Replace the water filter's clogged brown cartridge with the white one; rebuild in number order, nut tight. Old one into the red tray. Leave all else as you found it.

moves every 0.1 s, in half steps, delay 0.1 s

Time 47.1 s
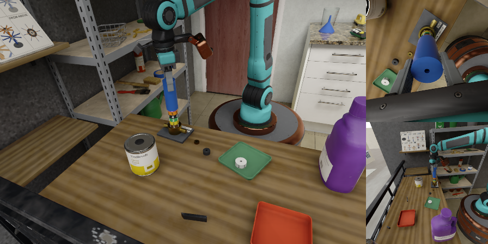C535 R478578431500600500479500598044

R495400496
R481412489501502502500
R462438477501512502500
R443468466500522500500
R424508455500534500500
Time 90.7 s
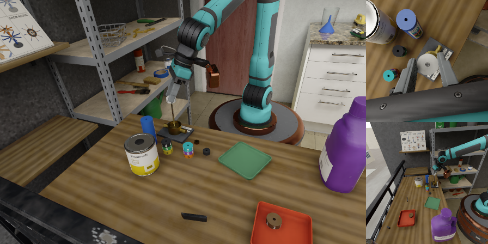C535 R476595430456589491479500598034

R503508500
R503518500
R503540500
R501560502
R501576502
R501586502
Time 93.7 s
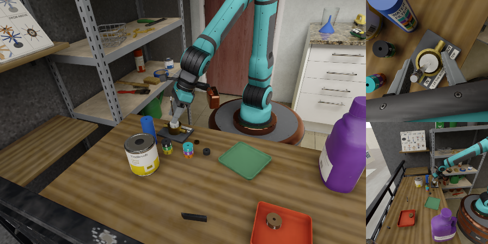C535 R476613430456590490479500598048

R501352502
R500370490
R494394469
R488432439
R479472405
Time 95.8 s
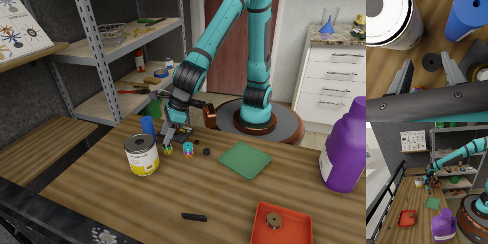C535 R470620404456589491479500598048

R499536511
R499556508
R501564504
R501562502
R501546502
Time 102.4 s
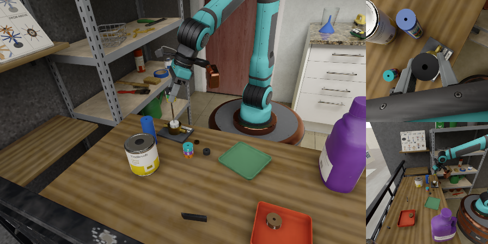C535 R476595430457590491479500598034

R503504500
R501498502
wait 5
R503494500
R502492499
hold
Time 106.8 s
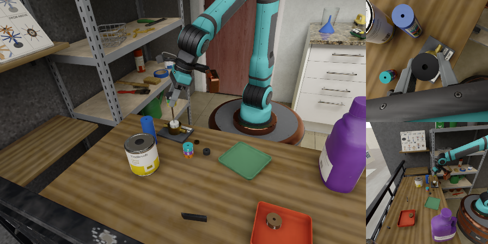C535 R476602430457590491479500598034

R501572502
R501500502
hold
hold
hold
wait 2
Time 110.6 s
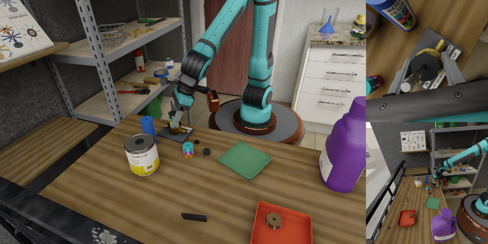C535 R476620430456589490479500598048

R501442502
R501412502
R503382500
R503360500
R504356499
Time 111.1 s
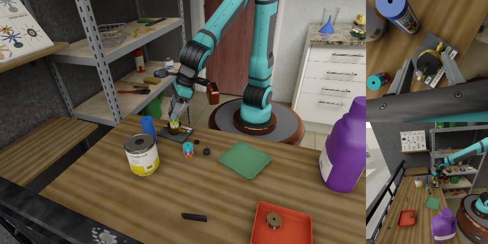C535 R476607430456589490479500598048

R505364496
R509392483500500497500
R516422465501500492500
R526454439506500478500
R536480419509500465500
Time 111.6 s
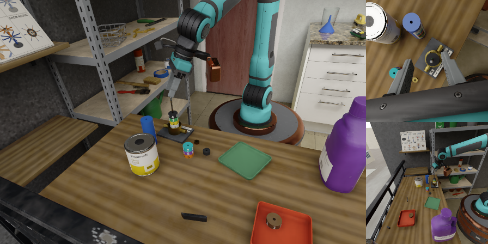C535 R478586427458590491479500598048

R547506398512500450500
R554532384512500440500
R556562386513500442500
R552590394511500449500
R541616415
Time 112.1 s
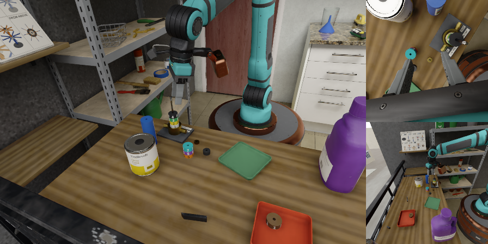C535 R486590408488599498479500598048

R529632437502500480500
R518634458
R512626476
R507600487
R504572495
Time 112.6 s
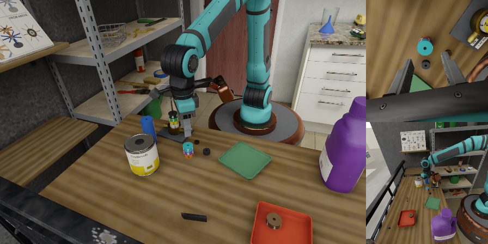C535 R490613398500600500479500598048

R503540498
R503520500
hold
hold
hold
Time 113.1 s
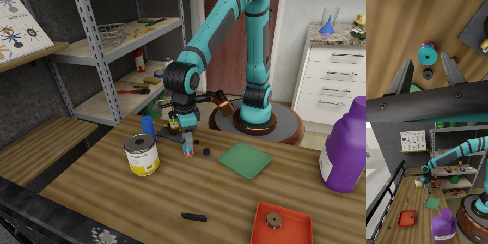C535 R491621397500600500479500598048

hold
R501506502
R500518503
R500538503
R501556502
R501562502
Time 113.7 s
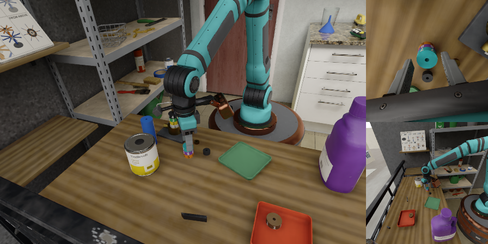C535 R490627397500600500479500598048

R501558502
R501544502
R501530502
hold
hold
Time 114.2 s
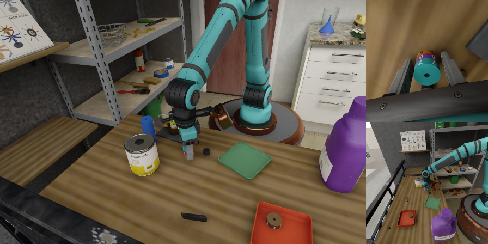C535 R490634397500600500479500598048

hold
R503498500500500500480
hold
hold
hold
hold
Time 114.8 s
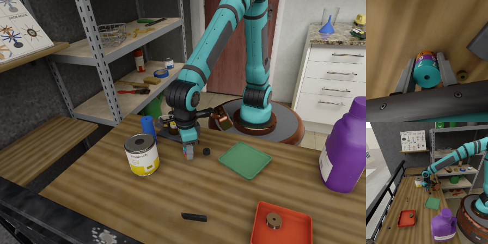C535 R490634397500600500479500598034

R501498502500500500490
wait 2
R501488502
R501474502
R501446502
R502420503
R499390506
R499370511
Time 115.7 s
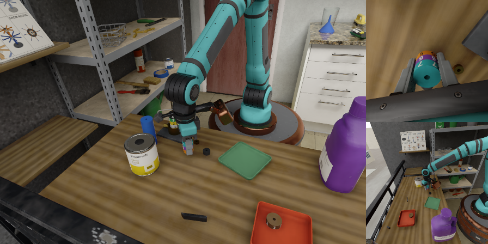C535 R490625398500600500479500598034

R496358518
R492354526
R488358537
R482362552
R476374570
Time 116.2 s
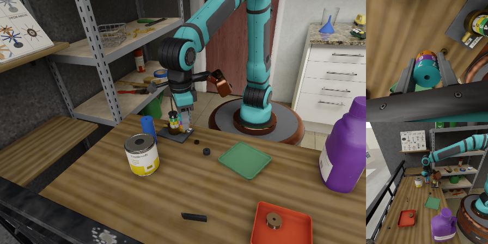C535 R489600402500600500479500598034

R469390590
R462418608
R457446620
R457480617
R461506604
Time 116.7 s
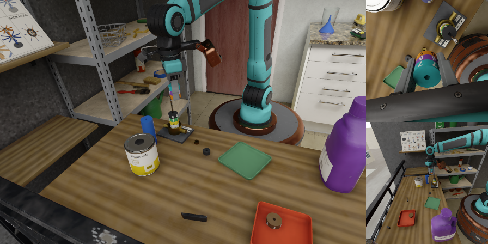C535 R481585421500600499479501598034

R474524574
R484528545
R496522524
hold
hold
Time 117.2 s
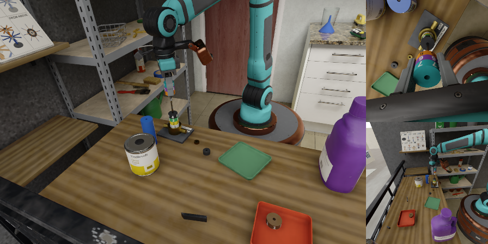C535 R478589430500600500479500598034

hold
hold
R503500500
R503502500
R503506500
R503510500
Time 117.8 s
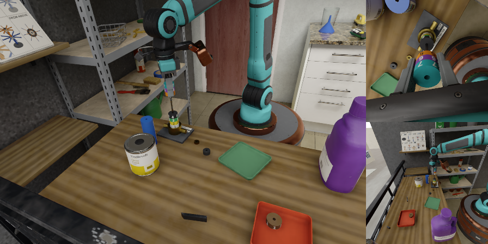C535 R478590431500600500479500598034

R503512500
R503512500
R503512500
R501512502
R501512502
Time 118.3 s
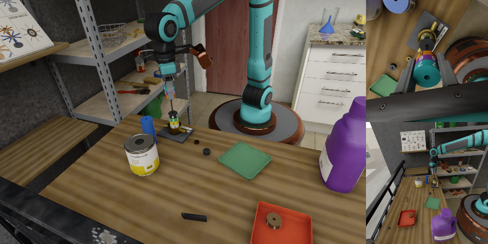C535 R478593430500600500479500598034

R501512502
R503512500
R503512500
R503514500
R501514502
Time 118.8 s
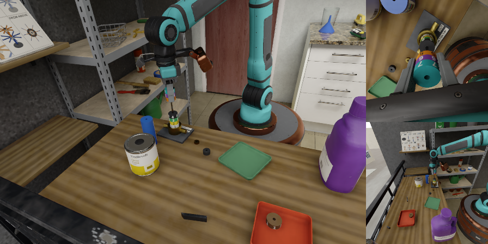C535 R478596430500600500479500598034

R501512502
R501512502
R503512500
R503512500
R503512500
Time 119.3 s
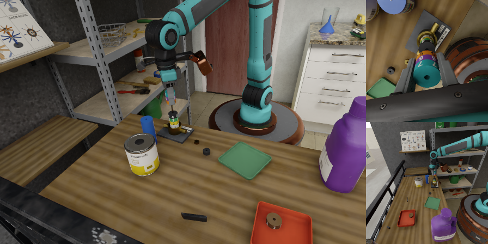C535 R478599430500600500479500598034

R501512502
R501512502
R501514502
R501514502
R501514502
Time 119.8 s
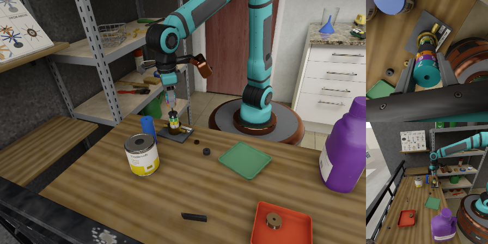C535 R478602430500600500479500598034

R501512502
R501512502
R503512500
hold
R501498502
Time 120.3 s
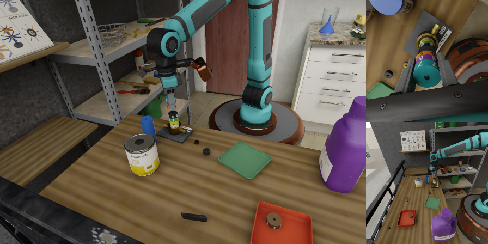C535 R478604430500600500479500598034

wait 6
R503496500
R504494502
hold
R504498502
R503502500
R503506500
hold
hold
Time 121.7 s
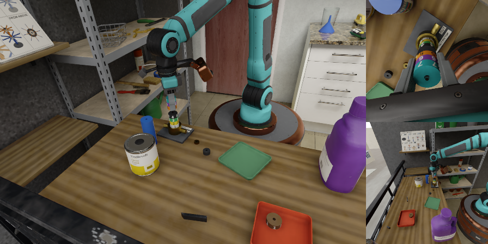C535 R478605430500600500479500598034

hold
R501498502
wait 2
R503504500
R503510500
R503518500
R501524502
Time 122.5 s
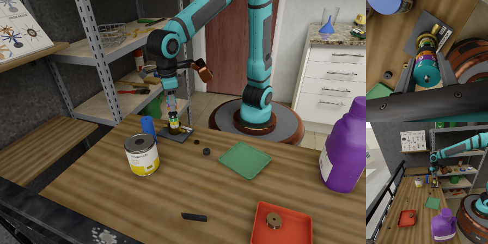C535 R478606430500600500479500598034

R501522502
R501520502
hold
hold
hold
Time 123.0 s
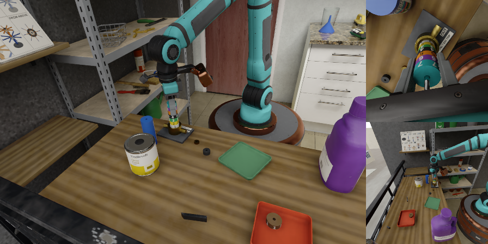C535 R478610430500600500479500598034

R503500500500500500514
hold
R503498500
hold
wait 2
R501494502
